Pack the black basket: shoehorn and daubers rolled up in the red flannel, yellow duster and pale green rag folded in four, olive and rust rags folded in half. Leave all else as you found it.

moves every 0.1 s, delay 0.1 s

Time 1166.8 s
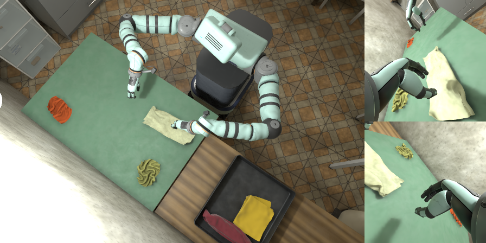C576 R437782353498600495455495411026t512520605i518559606m504558605e426767442 L491791312497600501596504472039t512487605i518435605m503435605e586755302

L482513512500510500500
L482515511499509500500
L483515511499509500500
L485514510500509500500
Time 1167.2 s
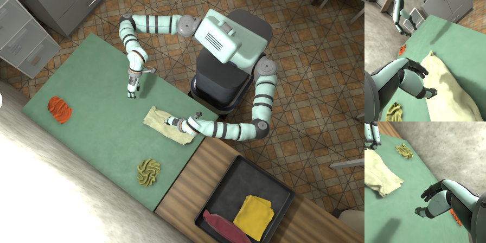C576 R437782353497600495455495411026t512520605i518559606m504558605e426767442 L483797317498600501590502457039t512487605i518435605m503435605e575761303

L489514507500506500500
L494514504499503500500
L498512502e494506501
L501508502
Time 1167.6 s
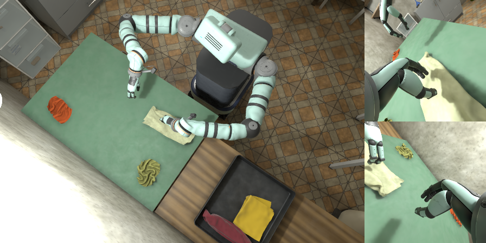C576 R437782353498600495455495411026t512520605i518559606m504558605e426767442 L478804319499600501587502450039t512487605i518435605m503435605e571764304

L502504501
hold
hold
hold
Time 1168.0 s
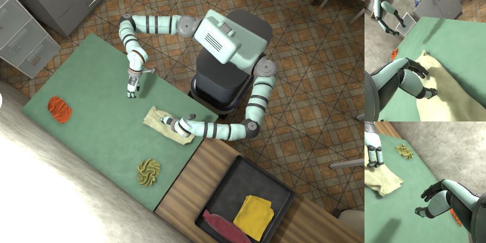C576 R437782353498600495455495411026t512520605i518559606m504558605e426767442 L478806319498600501587502450039t512487605i518435605m503435605e571765304

hold
L501498500
hold
L502498500
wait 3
L501501501
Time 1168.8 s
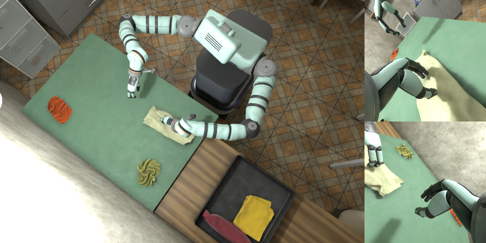C576 R437782353498600495455495411026t512520605i518559606m504558605e426767442 L478806319498600501587502450039t512487605i518435605m503435605e571765304

L501504501
L501505500
L501505500
L501505501
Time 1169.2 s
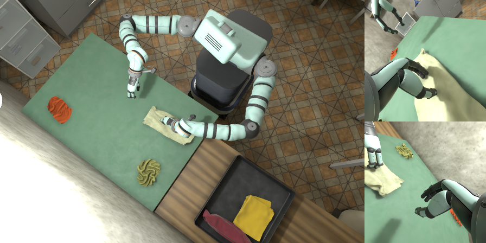C576 R437782353498600495455495411026t512520605i518559606m504558605e426767442 L478809319498600501587502450039t512487605i518435605m503435605e571766304

L502504501
L502502501
hold
hold
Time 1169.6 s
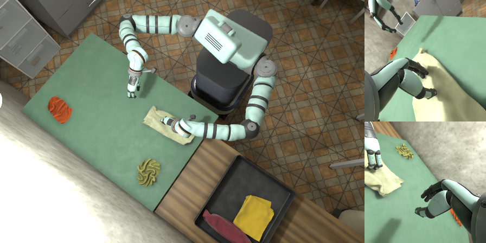C576 R437782353498600495455495411026t512520605i518559606m504558605e426767442 L478810319498600500587502450039t512487604i518435605m503435605e571767304

L500501500t501497500i500503500m500502500
L499501501t501495500i500505500m500504500
L499501502m500504500
L499502502i500505500m500504500
L499502502i500505500m500504500
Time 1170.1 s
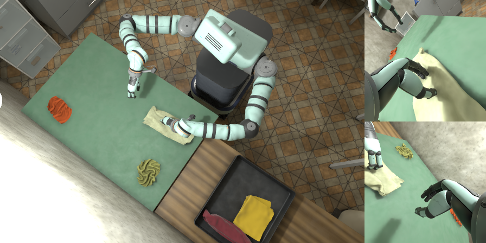C576 R437782353498600495455495411026t512520605i518559606m504558605e426767442 L477810319499600500587501450035t512486605i518438605m503438605e570767304

L499501502t501499500i500505500m500504500
L499501501i500505500m500504501
L499502501i500505500m500504501
L499502502i500506500m500505500
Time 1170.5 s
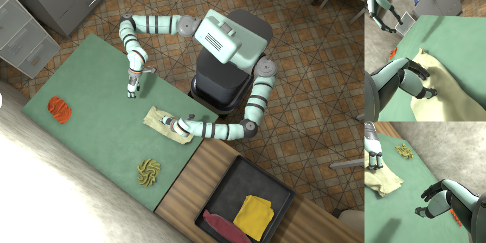C576 R437782353498600495455495411026t512520605i518559606m504558605e426767442 L476810320499600500587501450033t512488605i518443606m503442605e569767304

L499502502t500498500i500506500m500506500
L499502501i500506500m500506500
L499502501i500507500m500505500
L499502501i500507500m500506500
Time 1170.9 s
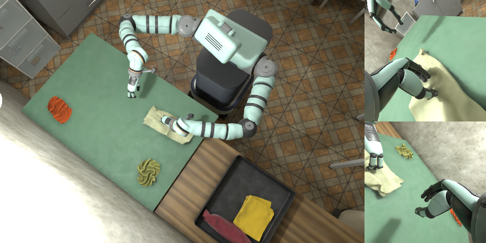C576 R437782353498600495455495411026t512520605i518559606m504558605e426767442 L475810321498600501587502450028t512489605i518448606m503449606e568767305

L500502501i500508499m500506500
Li500508499m500506500
Li500508499m500506500
Li500507498m500506500
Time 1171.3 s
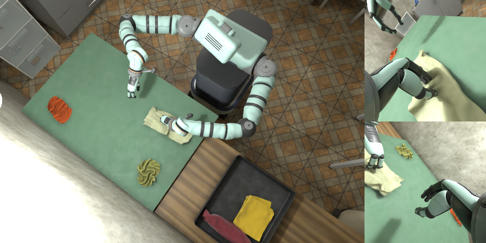C576 R437782353498600495455495411026t512520605i518559606m504558605e426767442 L475810321498600501587502450021t512489605i518455606m503455606e568767305

Lm500506500
Lt501488499i499504499m500502499
Lt502474495i498511495m501506496
Lt504463488i497519490m501509494
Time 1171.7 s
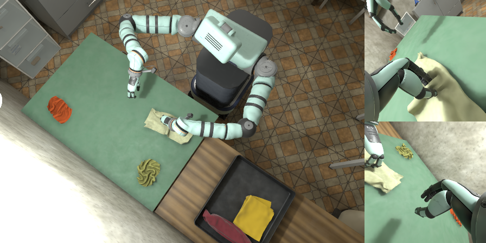C576 R437782353498600495455495411026t512520605i518559606m504558605e426767442 L475810321498600500587502450011t512485605i518461604m503461605e568767305

Lt504464485i497520487m501512494
Li496518488
Lt504466485
Lt504465485
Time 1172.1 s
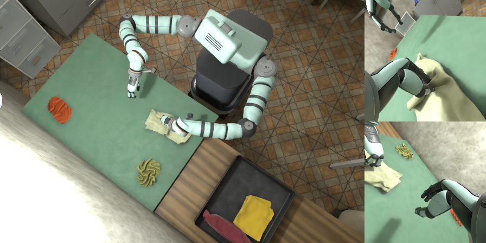C576 R437782353498600495455495411026t512520605i518559606m504558605e426767442 L475810321499600500587501450001t513478604i517464603m504464604e568767305

hold
hold
L501500501t504465484
L501499501
hold
L501499500t504465484
L501498500
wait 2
